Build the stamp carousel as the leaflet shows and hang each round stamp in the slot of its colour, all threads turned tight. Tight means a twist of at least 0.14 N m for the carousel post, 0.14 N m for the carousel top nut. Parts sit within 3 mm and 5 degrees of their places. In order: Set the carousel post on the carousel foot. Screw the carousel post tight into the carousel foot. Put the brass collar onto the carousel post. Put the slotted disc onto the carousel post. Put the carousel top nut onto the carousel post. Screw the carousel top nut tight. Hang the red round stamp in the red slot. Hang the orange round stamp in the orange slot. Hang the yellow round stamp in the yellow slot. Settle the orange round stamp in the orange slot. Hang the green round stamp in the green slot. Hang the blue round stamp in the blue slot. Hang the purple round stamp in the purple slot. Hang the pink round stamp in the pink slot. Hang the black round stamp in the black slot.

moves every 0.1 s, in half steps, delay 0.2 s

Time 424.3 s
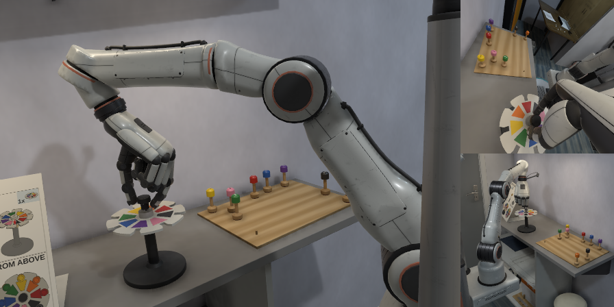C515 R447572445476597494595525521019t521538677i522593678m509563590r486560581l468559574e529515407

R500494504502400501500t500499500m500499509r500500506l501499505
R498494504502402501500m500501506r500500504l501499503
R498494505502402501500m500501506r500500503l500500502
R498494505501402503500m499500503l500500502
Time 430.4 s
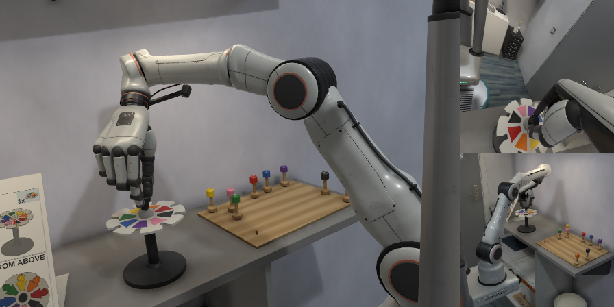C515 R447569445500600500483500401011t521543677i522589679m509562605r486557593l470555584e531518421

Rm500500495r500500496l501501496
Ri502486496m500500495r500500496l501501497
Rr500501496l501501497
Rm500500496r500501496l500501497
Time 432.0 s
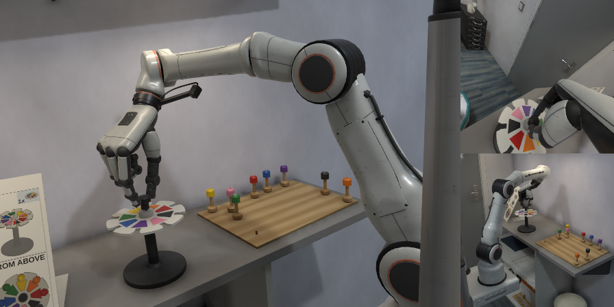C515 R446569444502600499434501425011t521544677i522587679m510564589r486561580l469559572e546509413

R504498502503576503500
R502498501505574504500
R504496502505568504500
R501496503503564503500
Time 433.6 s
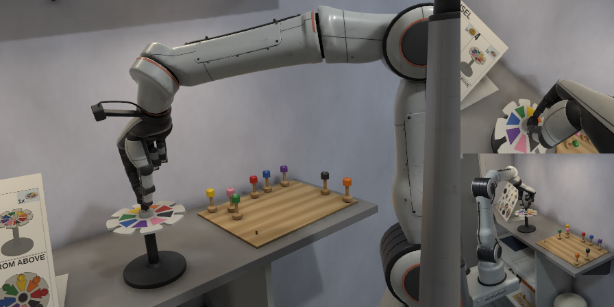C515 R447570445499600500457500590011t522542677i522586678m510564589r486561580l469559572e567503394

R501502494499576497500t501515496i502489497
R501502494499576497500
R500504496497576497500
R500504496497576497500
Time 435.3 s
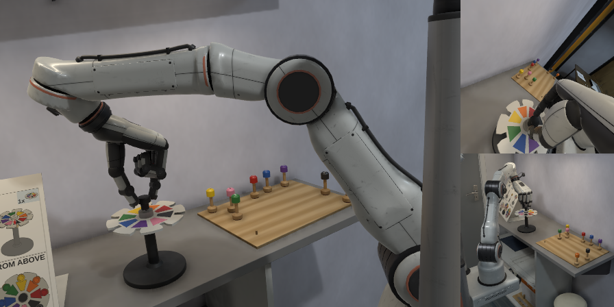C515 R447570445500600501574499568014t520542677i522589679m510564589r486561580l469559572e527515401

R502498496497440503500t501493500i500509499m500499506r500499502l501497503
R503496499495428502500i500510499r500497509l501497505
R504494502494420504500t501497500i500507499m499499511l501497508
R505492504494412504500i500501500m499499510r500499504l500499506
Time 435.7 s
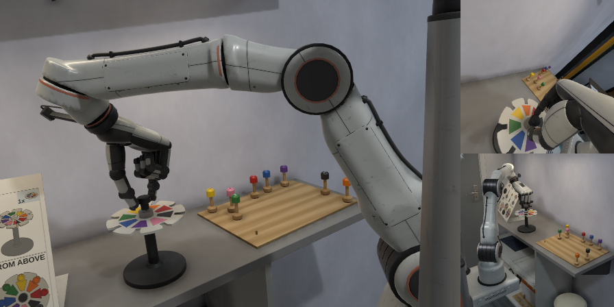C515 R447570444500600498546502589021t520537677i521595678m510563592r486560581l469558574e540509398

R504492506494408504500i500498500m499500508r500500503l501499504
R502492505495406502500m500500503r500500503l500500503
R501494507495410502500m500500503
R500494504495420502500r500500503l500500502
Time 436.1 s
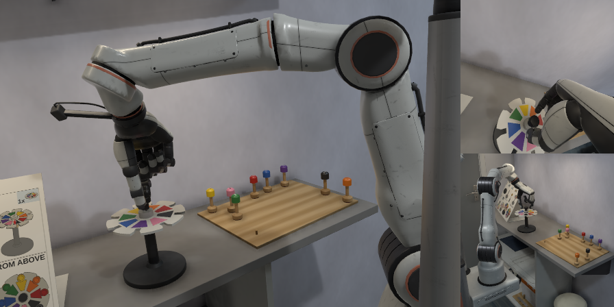C515 R447570445503600493480507598024t521535677i522599678m509562603r486558589l470555581e558504396

R501496503495426502500r500500503l501500502
R500498500497430501500
R500498500497434501500
R501500498496434500500
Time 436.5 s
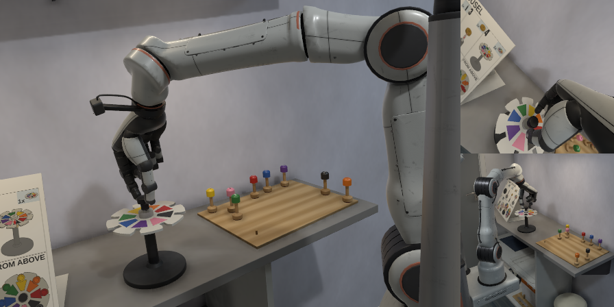C515 R446569446509599493428511568024t521535677i522599678m509561605r486557593l470555584e565503396

R501500498496434498500
R501498498496434498500
R503500497497434497500
R503500497497432497500
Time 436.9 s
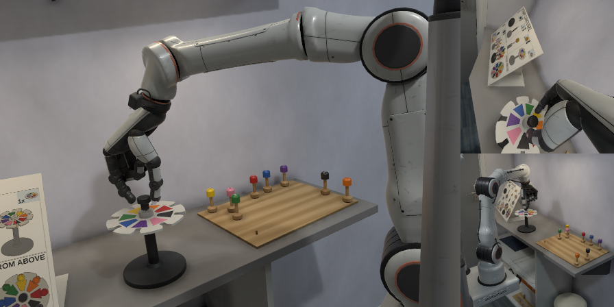C515 R446570445514599498404514525024t521535677i522599678m509561605r486558594l470556585e562503398

R502500495497428497500
R502500495498424495500
R502500495498422495500
R503500497498418495500
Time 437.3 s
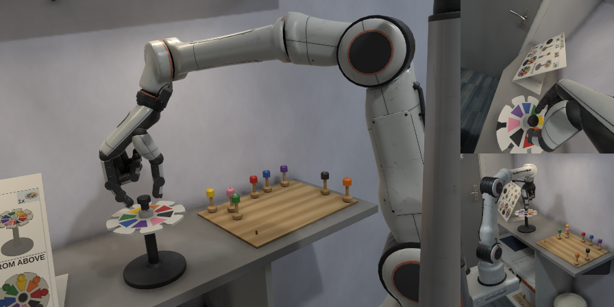C515 R446570444516598507408517465024t521535677i522599678m509561605r486558594l470556585e553505404

R506500496501416494500
R505502493502414495500
R505500493502416495500
R508500497502418495500
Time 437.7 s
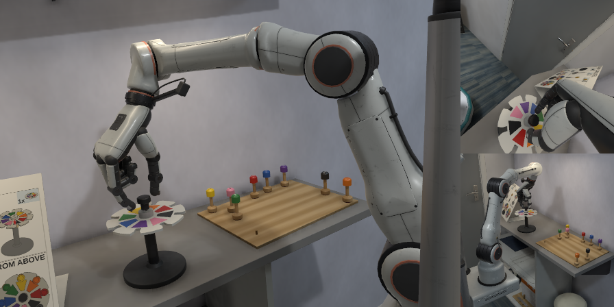C515 R446570444511598517441520422024t521535677i522599678m509561605r486558594l470556585e541510411

R507500499502428495500
R507500499502444495500
R507500499500466496500
R504498500500488496500
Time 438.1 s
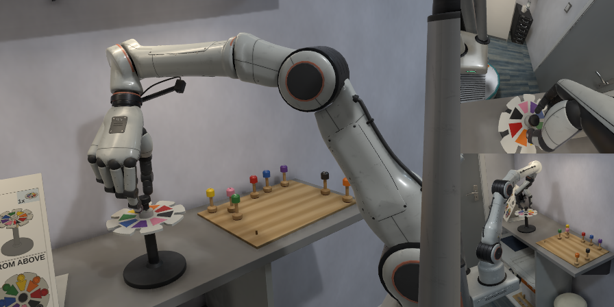C515 R446570444499597524494524403024t521535677i522599678m509561605r486558594l470556585e533514414

R503498499
hold
hold
hold
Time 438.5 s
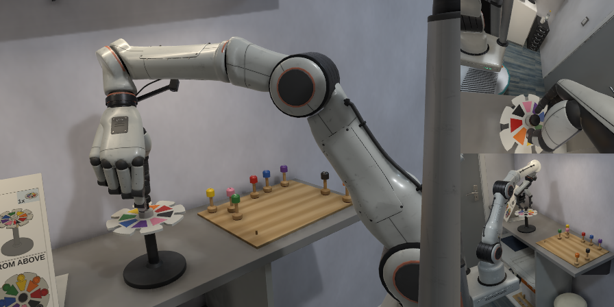C515 R447570444499597524504524403024t521535677i522599678m509561605r486558594l470556585e531515414

R504502502t501504500i500497500
R504504502t501505500i500496500
R503502499t500505500
Rt500504500i500496500
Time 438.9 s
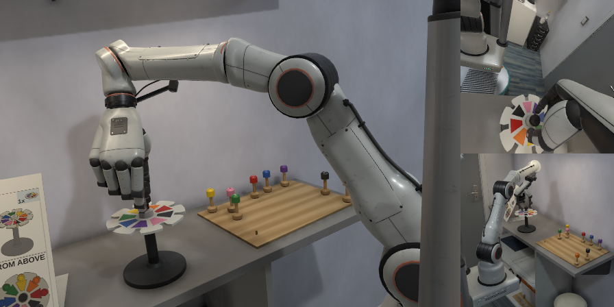C515 R447571444499597524504524403018t522539677i522596678m509561605r486558594l470556585e531516414

Rt500504500i500496500
Rt500504500i499496500
Rt500504500i500495500
Rt500499500i500495500
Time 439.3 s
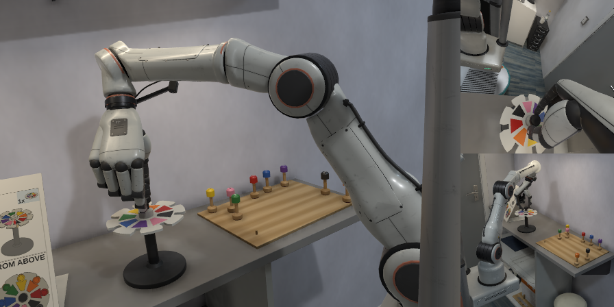C515 R447571444499597524504524403013t522543677i522593678m509561605r486558594l470556585e531516414

Rt500501499i500499499
R503498499500502500500t500506498i500496498m500500499r500500499l500500499
R500498500500520500500t501511498i501493498m500500496r500500496l500500496
R498498499500542500500t501511498i501491498l501500496
R498496499499560502500m500500495r500500496l501501496
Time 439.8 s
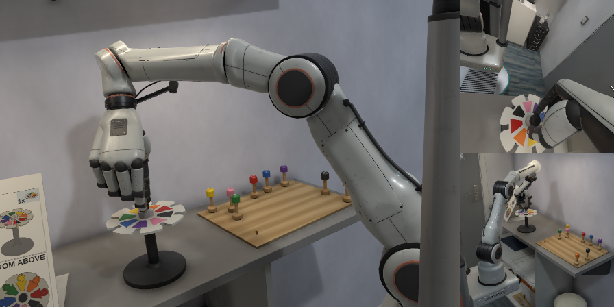C515 R447571444500597524501524403012t521543676i522591678m509562605r486558593l470556584e532515414

R496496498501574503500m500500495r500500496l501501496
R497496501501580503500r499500496
R497496503500584504500m500500496r499501496l500501497
R498496504502584505500m500500496r500501496l500501497
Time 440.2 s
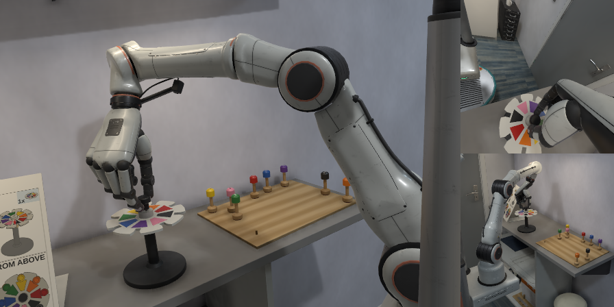C515 R446571444515597520449525418011t522544677i522590678m509562598r486557587l470557578e538511412

R500496504502582505500
R499496506502580505500m500500496r500501496l500501497
R499494506505580504500m500500496l500501497
R501494507505578504500
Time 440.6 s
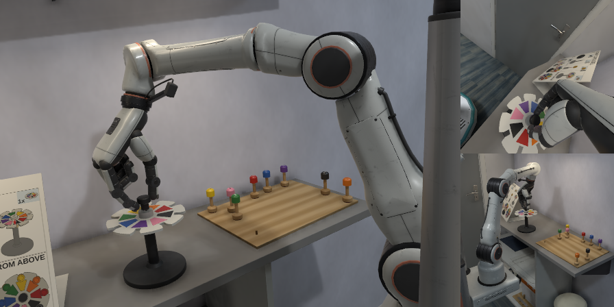C515 R446571444524597509413526458011t522544677i522590678m509562594r486558583l470558575e548507407

R501494507503576503500m500502498r499502498l500501499
R500494509503576503500
R502494510504576502500
R505494509504578502500
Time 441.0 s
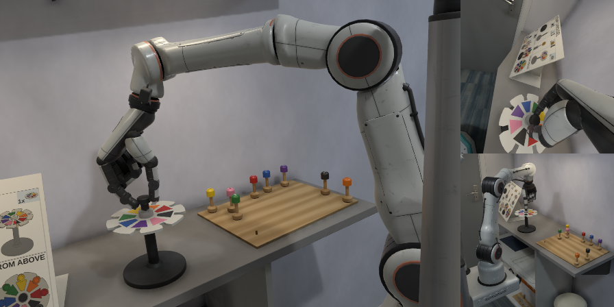C515 R446571445525597495405526515012t522543677i522590678m509563590r486560580l469559572e555505402

R504496506504578502500
R507496505504578502500
R507496505503582499500
R507496503503588499500
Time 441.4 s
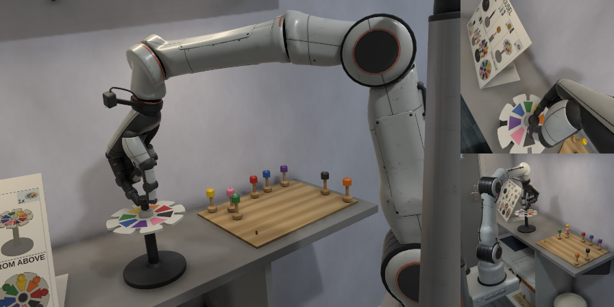C515 R447571445515597481435524572013t521543677i522589677m509564589r485560579l469559572e558504399

R507496503501592498500
R508496501502596496500
R507498499502598496500
R505498498499598497500
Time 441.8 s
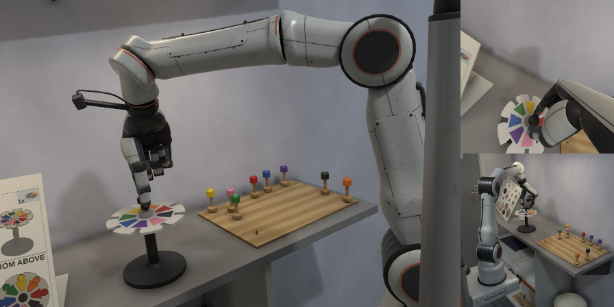C515 R447571445501597475488525596013t520543677i522589678m509564589r485560579l469559572e552505399

R506498496497596497500t504512497i500494499m500500499
R506498496497596497500
R504500495499598497500
R504500495497596497500
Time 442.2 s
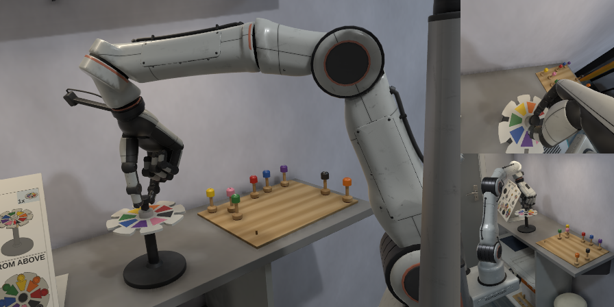C515 R447571445484597481557525578012t520543677i522590678m509564589r485560579l469559572e540509402

R504502495496598498500
R504502495496590498500
R503500497496572498500
R503502499496550498500
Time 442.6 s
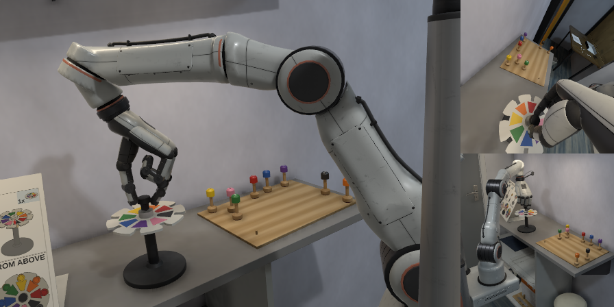C515 R447571445475597497595525520012t520544677i521590678m509564588r485560579l469559572e529515406

R504502500497524501500
hold
hold
R502500501498498499500t504510498i501493498
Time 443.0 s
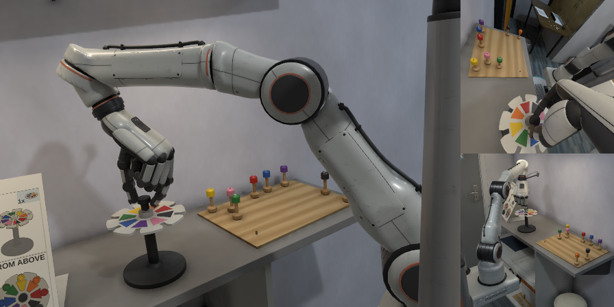C515 R447571445476597504596525489012t520544677i521590678m509564588r485560579l469559572e527516408

Rt502504499i501497499
R504500502498496499500t500499500i500501500
R504500502498492499500
R504500502500478500500t500499500i499502500
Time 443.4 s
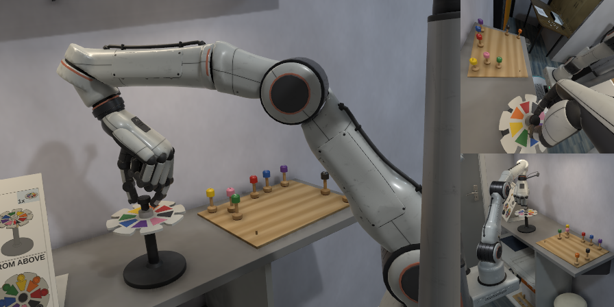C515 R448571445476597503597524490013t520543677i522591678m509564588r485560579l469559572e527517408

R502500501500458500500t500498500i499502500
R502498501500432500500t500496500i500504500
R501498503500412500500t501492500i500505500m500499507r500500504l501497504
R501496503500404500500t501495500m500499506r500498505l500498504
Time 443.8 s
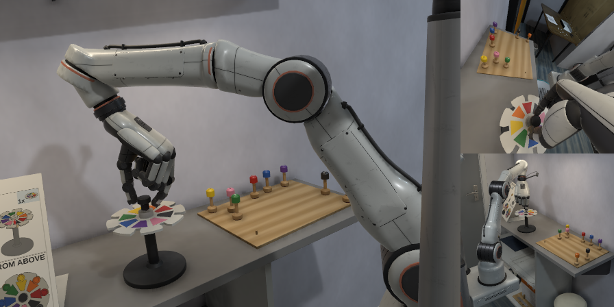C515 R447571445476597497596524514017t520541677i521593678m509564588r485560579l469559572e530514406

R500496504500404500500m500499510r500497510l501497508
R500494504500404500500m500500505r500499506l501499505
R498494504502402501500r500500505l501500503
R497496503501402503500m499500503r500500503l501500502
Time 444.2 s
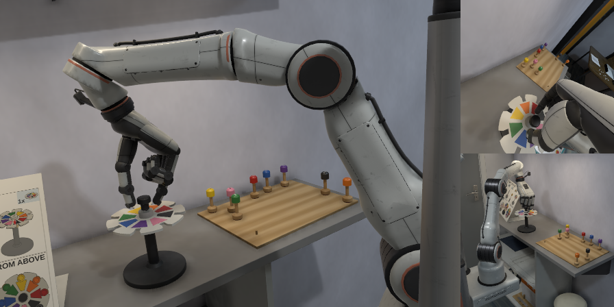C515 R447571445487597479556524579024t521535677i521598678m509562598r486558589l469556580e540509402

R497496503501404503500r500500503l500500502
R497496503501404503500m500500503r500500503l501499503
R497494501501406503500m500500503r500499502
R497496501500410504500m500500503l501500502
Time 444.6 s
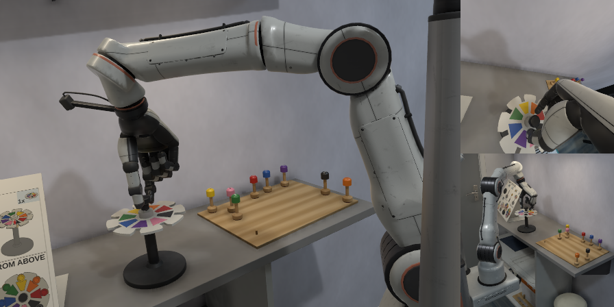C515 R447571446503597475495525597024t521535677i521598678m509562601r486558592l469556582e551505400

R498496499500412504500m500500503
R499498497499416502500m500500503
R498496495498422504500
R500498496498424504500
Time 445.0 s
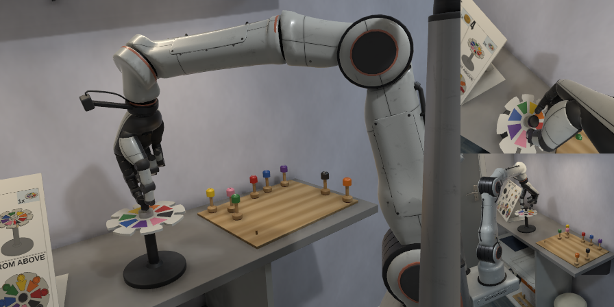C515 R446571446520597484429525565024t521535677i521598678m509561604r486557594l470556585e556504400

R500498496498422504500
R501498494497422501500
R502498495497424501500
R503500493497422501500
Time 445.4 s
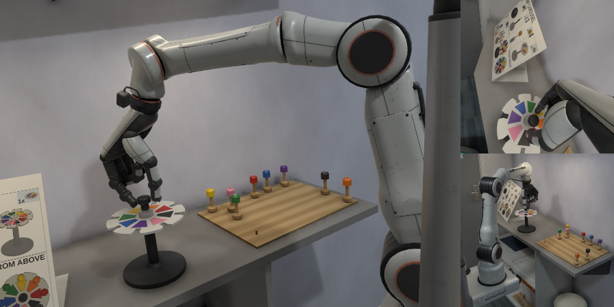C515 R446571445525597497404525514024t521535677i521598678m509561605r486557594l470556585e555505402

R505498493497422501500
R505500493496422500500
R505500493496422498500
R504500495496418498500
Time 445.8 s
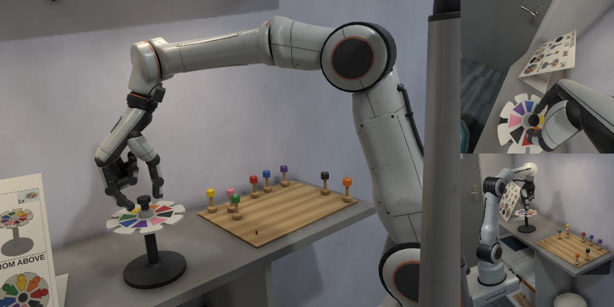C515 R446571445521597512413524457024t521535677i521598678m509561605r486557594l470556585e549507406

R507498494497418497500
R509500495497416497500
R509500495497420497500
R507498499497424497500
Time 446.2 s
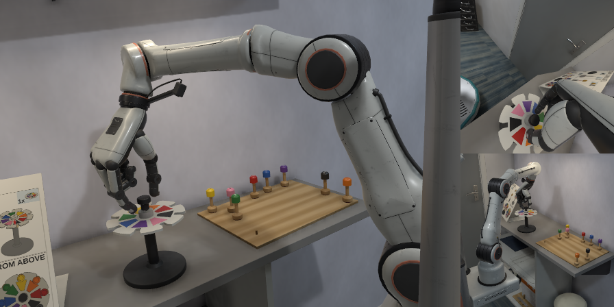C515 R446571444512597522449525418024t521535677i521598678m509561605r486557594l470556585e539511411

R507498499497436497500
R507500499498456495500
R504500500500478496500
hold
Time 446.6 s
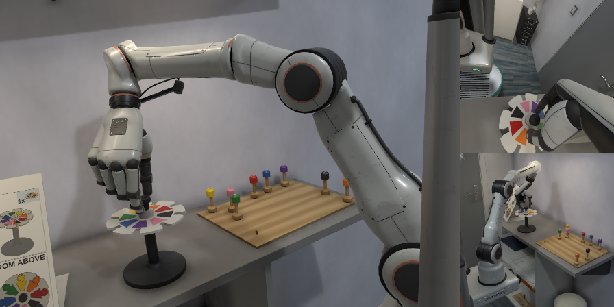C515 R447571444498597524501524403024t521535677i521598678m509561605r486557594l470556585e533515414

hold
hold
Rt501505500i500495500
Rt501506500i500494500
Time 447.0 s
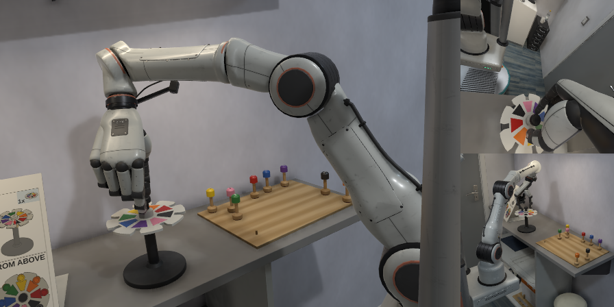C515 R447571444499597524504524403024t521535677i521598678m509561605r486557594l470556585e531515414

Rt500506500i500494500
Rt500505500i500494500
Rt500505500i500494500
Rt500505500i500499500
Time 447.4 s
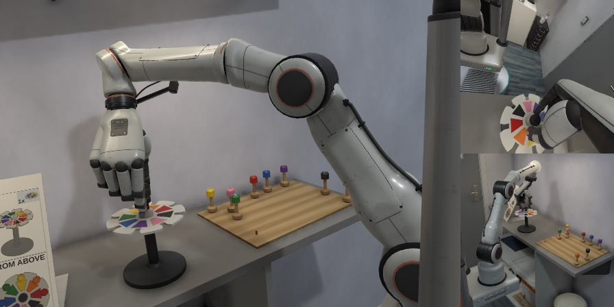C515 R447571444499597524504524403015t521541677i522593678m509561605r486557594l470556585e531516414

R504498500t500501499i500496499
Rt500504498i501492498m500500499r500500499l500500499
Rt501508497i502488497m500500496r500500496l500500496
Rt501511498i502487497m500499495l501500496
R503496499500506500500t501510498m500500495r500500496l501501496
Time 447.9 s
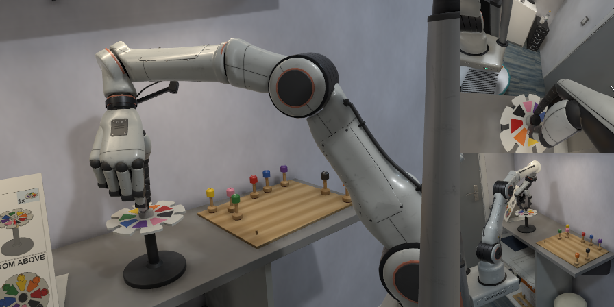C515 R447571444499597524504524403011t521543676i522590679m509561605r486557593l470556584e531515414

R501496498500524500500m500500495r500500496l501501496
R499498497500546500500m500500495r500501496
R496498498499564502500m500500496r500501496l500501497
R496496500501574503500i501489497m500500496r500501496l500501497
